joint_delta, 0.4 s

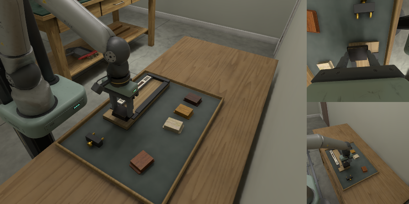R joints 2 11 14 116 -3 54 -77, 454 75 73, 1 0 -100, -100 -1 -1, 55. Torso joints 421. Camera 815 -337 578, -38 66 -65, 85 52 3

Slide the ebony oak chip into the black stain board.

R502477502529512495498490
